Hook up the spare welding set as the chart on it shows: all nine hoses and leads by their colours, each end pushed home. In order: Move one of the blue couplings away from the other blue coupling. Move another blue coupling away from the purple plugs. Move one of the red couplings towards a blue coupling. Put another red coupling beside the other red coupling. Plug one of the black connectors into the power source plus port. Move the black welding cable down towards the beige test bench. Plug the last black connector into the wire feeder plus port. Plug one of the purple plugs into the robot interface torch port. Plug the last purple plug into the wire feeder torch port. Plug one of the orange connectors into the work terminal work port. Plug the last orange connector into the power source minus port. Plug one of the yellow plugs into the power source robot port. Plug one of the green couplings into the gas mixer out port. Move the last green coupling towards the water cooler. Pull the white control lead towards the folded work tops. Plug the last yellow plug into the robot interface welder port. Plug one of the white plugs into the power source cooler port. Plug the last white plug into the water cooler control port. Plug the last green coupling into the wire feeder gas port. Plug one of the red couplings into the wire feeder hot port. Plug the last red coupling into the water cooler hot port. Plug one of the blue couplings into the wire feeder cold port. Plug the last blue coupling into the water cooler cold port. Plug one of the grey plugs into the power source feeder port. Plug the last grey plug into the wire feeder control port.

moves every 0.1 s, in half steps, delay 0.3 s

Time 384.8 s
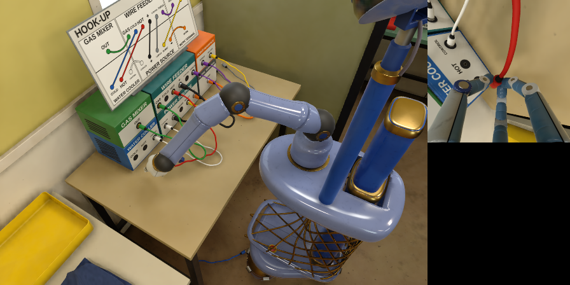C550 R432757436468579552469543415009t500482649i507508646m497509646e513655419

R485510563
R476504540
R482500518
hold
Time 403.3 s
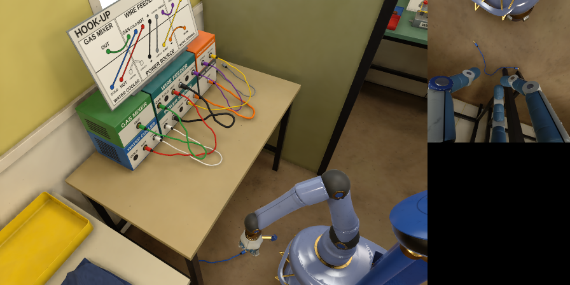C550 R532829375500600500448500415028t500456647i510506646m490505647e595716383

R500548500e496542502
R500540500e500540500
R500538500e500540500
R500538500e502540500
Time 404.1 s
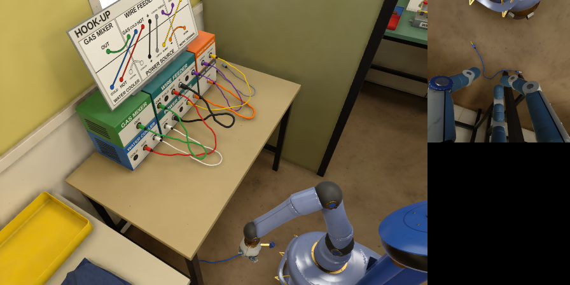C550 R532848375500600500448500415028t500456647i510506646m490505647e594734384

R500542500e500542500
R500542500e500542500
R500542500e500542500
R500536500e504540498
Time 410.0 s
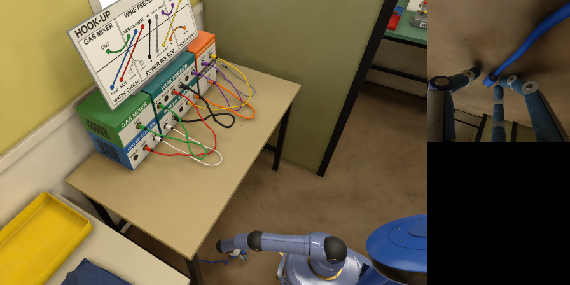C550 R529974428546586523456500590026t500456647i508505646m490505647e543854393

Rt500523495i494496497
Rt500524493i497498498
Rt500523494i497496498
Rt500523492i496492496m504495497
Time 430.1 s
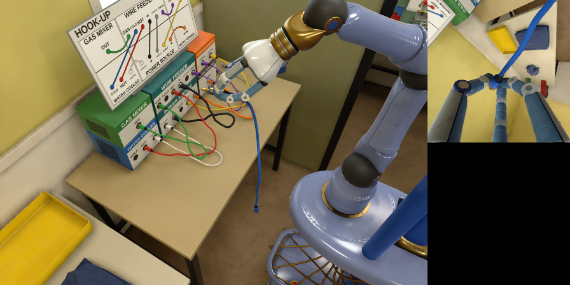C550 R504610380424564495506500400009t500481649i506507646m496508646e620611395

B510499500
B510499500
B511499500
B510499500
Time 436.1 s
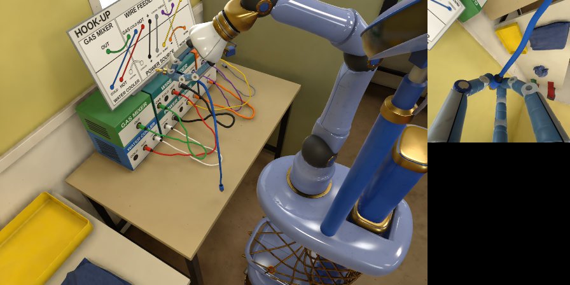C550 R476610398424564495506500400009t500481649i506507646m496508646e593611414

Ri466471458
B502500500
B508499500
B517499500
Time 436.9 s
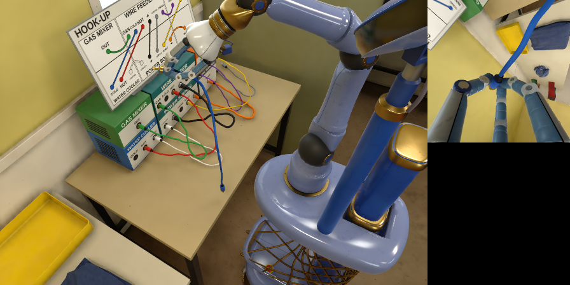C550 R473610401423564495506500400009t500481649i506507646m496508646e590611416

hold
hold
hold
hold
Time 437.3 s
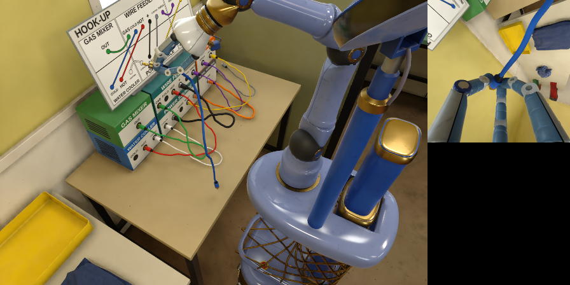C550 R468610405424564495506500400009t500481649i506507646m496508646e584611420

hold
hold
hold
hold
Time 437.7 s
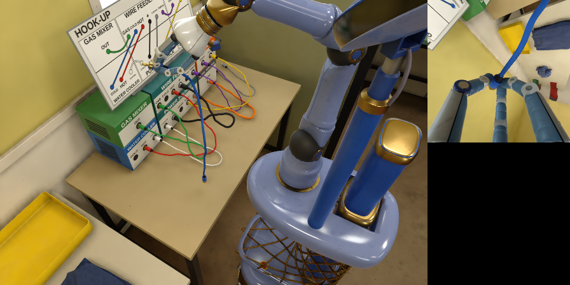C550 R468610405424564495506500400009t500481649i506507646m496508646e584611420

hold
hold
hold
hold
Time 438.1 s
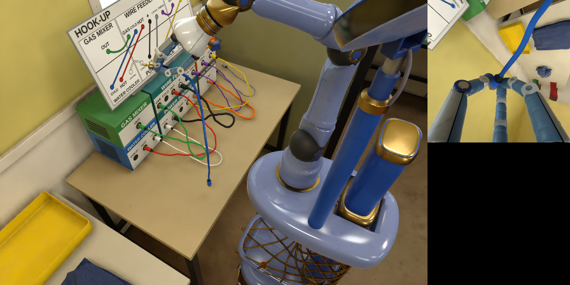C550 R468610404424564495506500400009t500481649i506507646m496508646e584611420

hold
hold
hold
hold
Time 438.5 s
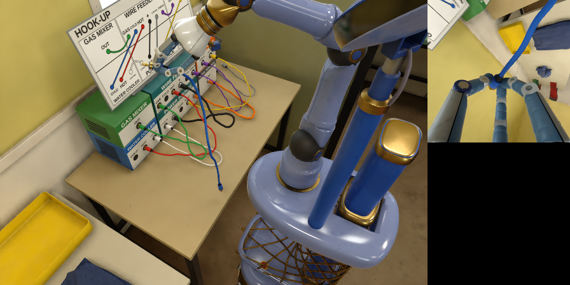C550 R468610404424564495506500400009t500481649i506507646m496508646e584611420

hold
hold
hold
hold
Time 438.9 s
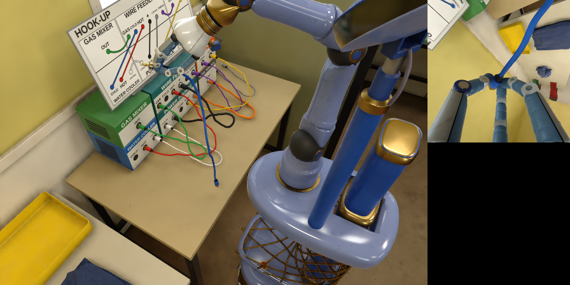C550 R468610404424564495506500400009t500481649i506507646m496508646e584611420

hold
hold
hold
hold
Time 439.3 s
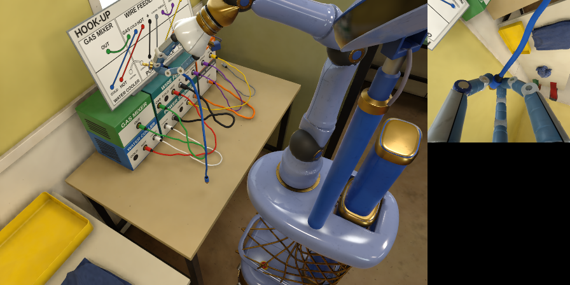C550 R468610404424564495506500400009t500481649i506507646m496508646e584611420

hold
hold
hold
hold
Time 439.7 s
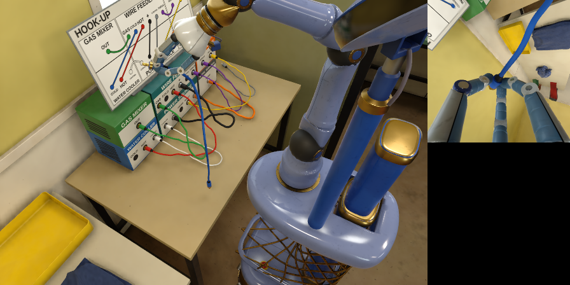C550 R468610404424564495506500400009t500481649i506507646m496508646e584611420

hold
hold
hold
hold
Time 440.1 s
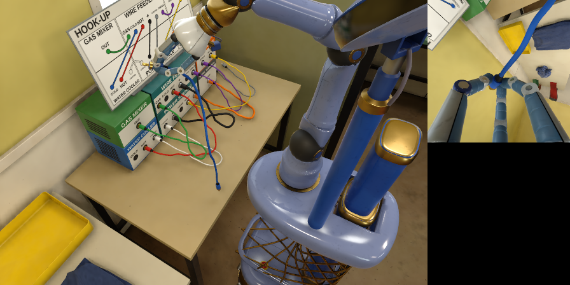C550 R468610404424564495506500400009t500481649i506507646m496508646e584611420

hold
hold
hold
hold
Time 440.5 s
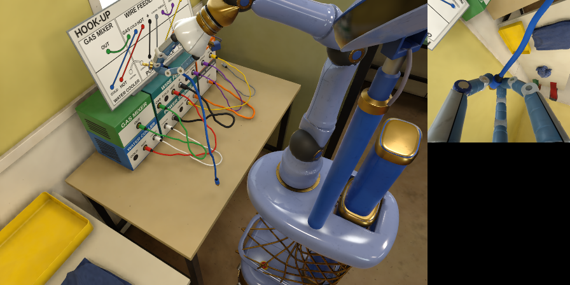C550 R468610404424564495506500400009t500481649i506507646m496508646e584611420

hold
hold
hold
hold
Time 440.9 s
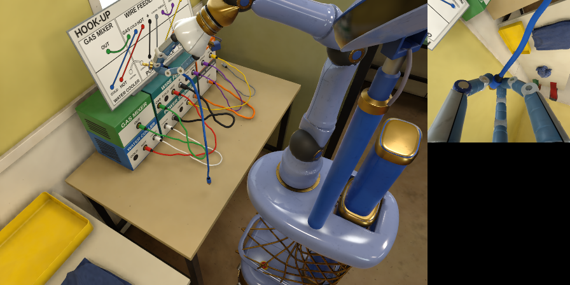C550 R468610404424564495506500400009t500481649i506507646m496508646e584611420

hold
hold
hold
hold
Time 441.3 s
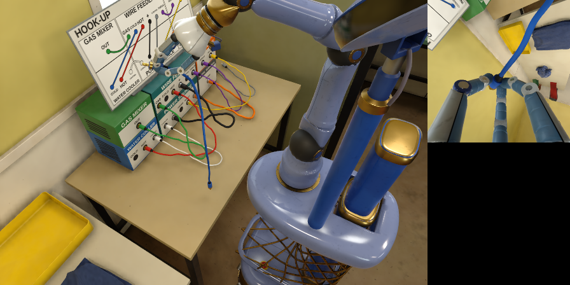C550 R468610404424564495506500400009t500481649i506507646m496508646e584611420

hold
hold
hold
hold
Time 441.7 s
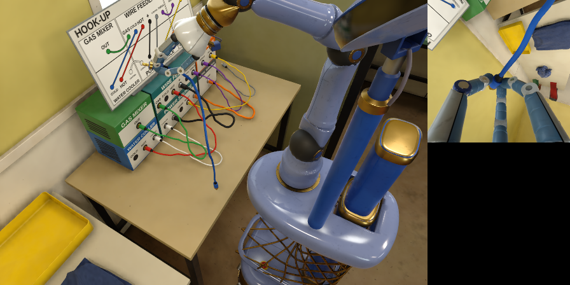C550 R468610404424564495506500400009t500481649i506507646m496508646e584611420

hold
hold
hold
hold
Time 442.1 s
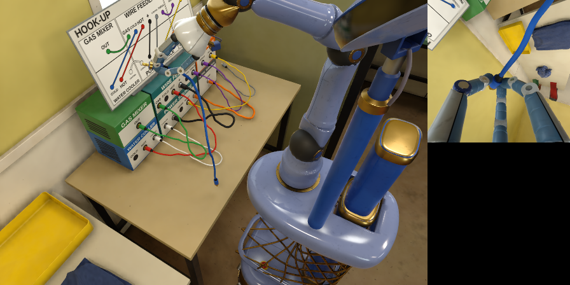C550 R468610404424564495506500400009t500481649i506507646m496508646e584611420

hold
hold
hold
R474504499
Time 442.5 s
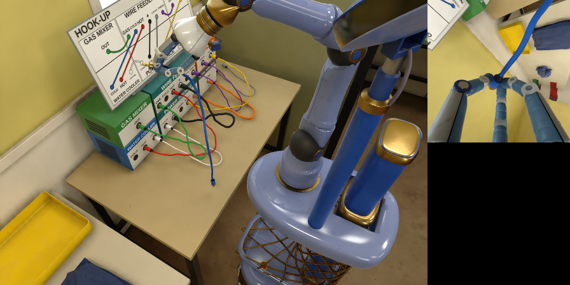C550 R468610404424564495506500400009t500481649i506507646m496508646e584611420

R444510498
R422516494500502500500
R414518495
R414516497500502500500
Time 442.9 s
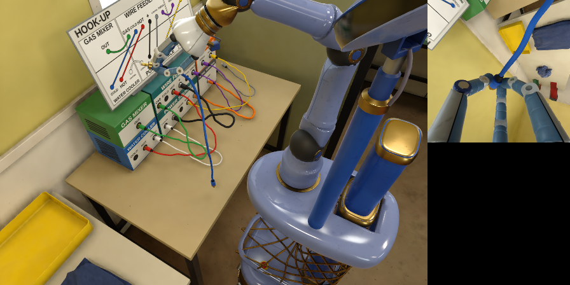C550 R467610405424564495506500400009t500481649i506507646m496508646e583611419

R412516497
R410518497500502502500
R412520499500504502500
R419528506
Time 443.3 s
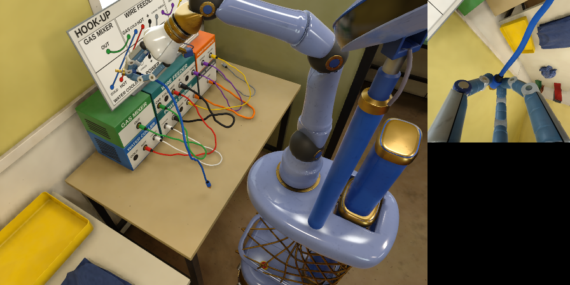C550 R448614404424565496505500400009t500481649i506507646m496508646e568610410

R432540515500506500500
R471552531500508500500
R508562543500508498500
R529564549500508496500
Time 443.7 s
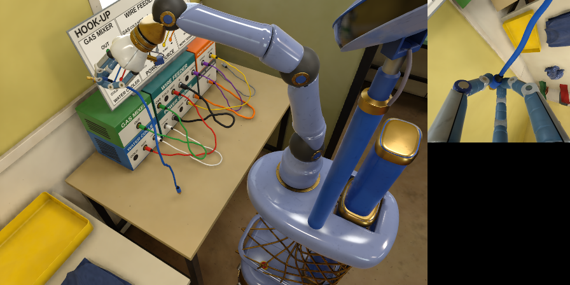C550 R431618403424565497503500400009t500481649i506507646m496508646e550613402

R533566552500510496500
R533568550500510496500
R535564550500510496500
R535564550501510494500
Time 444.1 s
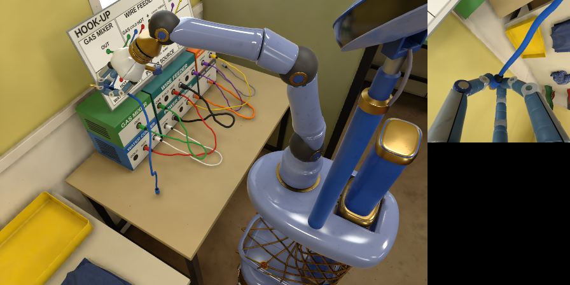C550 R427632412425566502497500400008t500481649i506507646m496508646e552612404

R533566550501508494500
R533564552501510494500
R537562554499512492500
R540564558499514492500
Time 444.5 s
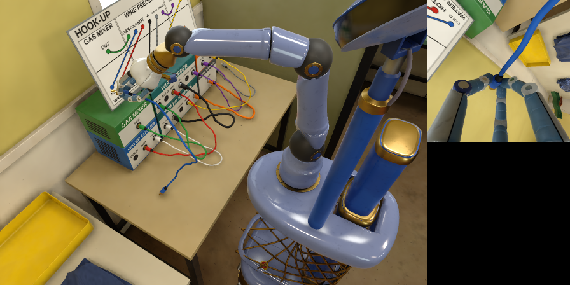C550 R435646423427568507490500401008t500481649i506507646m496508646e561610408

R542568565499516492500
R547570571499518490500
R552572578497522490500
R556572582497524490500
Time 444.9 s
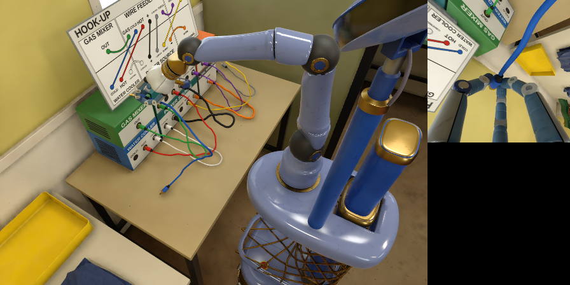C550 R443661435431571513482500402008t500481649i506507646m496508646e565610411

R556572582497524488500
R554574582497524488500
R550576582497522490500
R542580583497520492500
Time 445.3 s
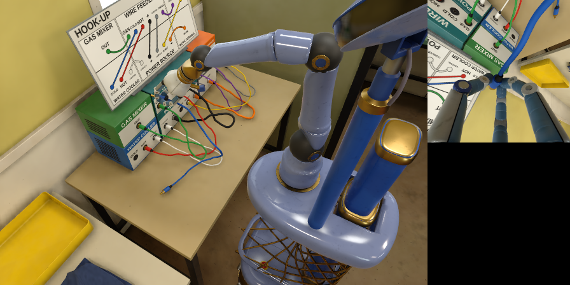C550 R453675450437575520469499405008t500481649i506507646m496508646e567610412

R532584582497516492500
R516592578497512494500e413520509
R504598577498508496500
R492596574500504496500
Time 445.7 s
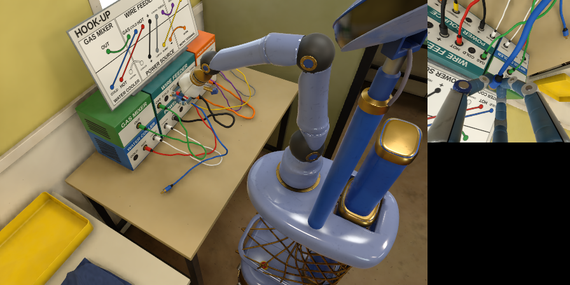C550 R464692468447580528453500412008t500481649i506507646m496508646e561611412

R483588571500504498500
R464568559500502500500
R447546547
R444522534
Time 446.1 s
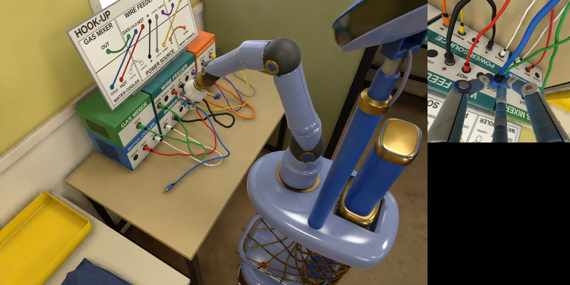C550 R467715487453583530446500416008t500481649i506507646m496508646e542616419

R453506525
R472498513
hold
R496498498
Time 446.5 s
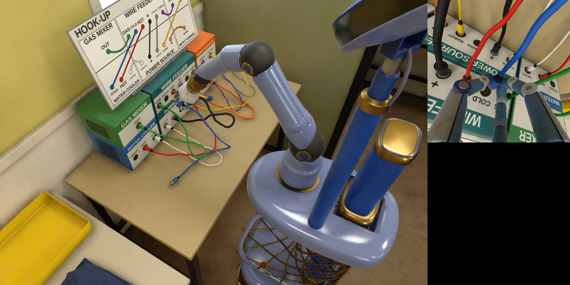C550 R458727498454584530445500416008t500481649i506507646m496508646e529625429

R498498498
R496498500498502500500
R485498507495510493500
R475496509493518489500e442534462
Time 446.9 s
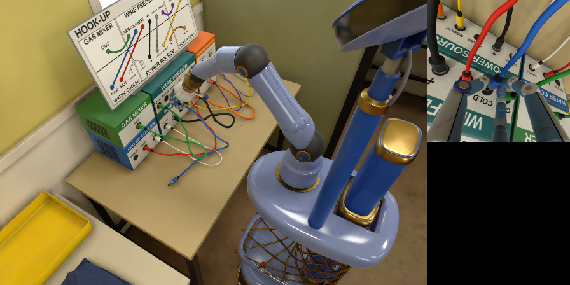C550 R454726500454583530445500416008t500481649i506507646m496508646e526627430

R479496506497514492500
hold
hold
hold
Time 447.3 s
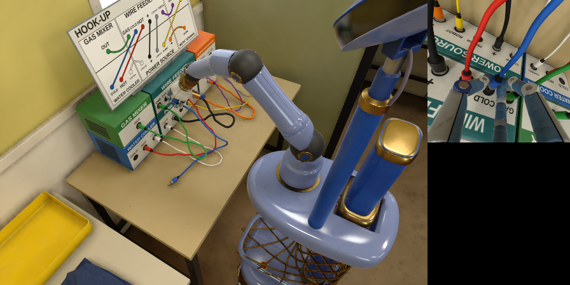C550 R452726501459586530440499420008t500481649i506507646m496508646e520631426

hold
hold
R502500502498500498500
hold
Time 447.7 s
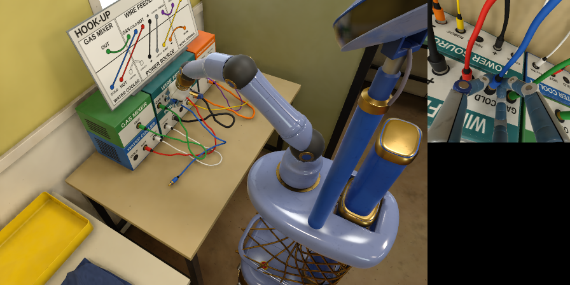C550 R451726502461587531438500422008t500481649i506507646m496508646e518632425

R496500504
R493498505500500498500
R491500507
R489500507
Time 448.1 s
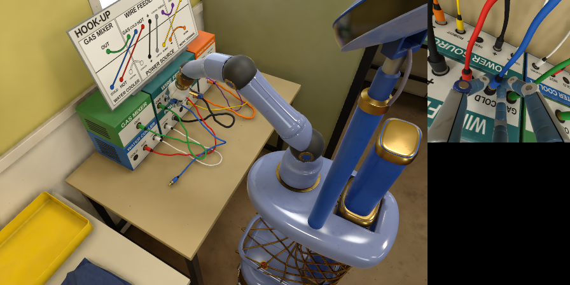C550 R451726502462587531438500422008t500481649i506507646m496508646e517633425

R493498505
hold
hold
R489500505
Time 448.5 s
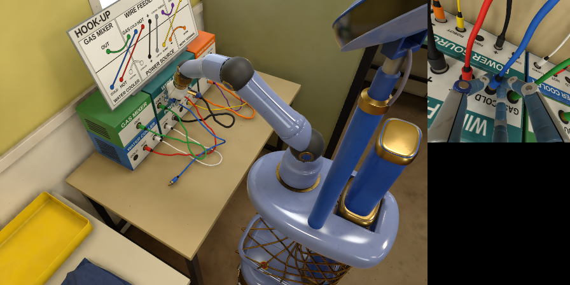C550 R449726503462587531438501422008t500481649i506507646m496508646e516634425

R483500506500502500500
R479500508500504500500
R481500508
R479500510502502502500
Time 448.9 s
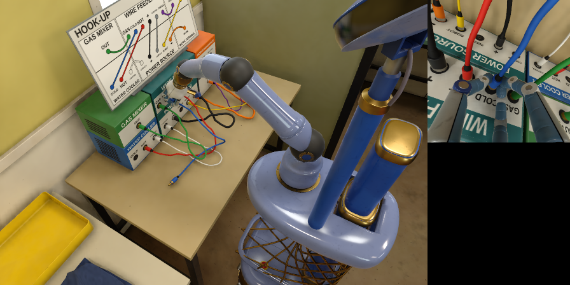C550 R449726503463588531438501422008t500481650i507507646m497508645e515635426

R477502512502502502500t500541473i465479466m530477467
R479500508502502502500
R485500505
R492500503502498502500
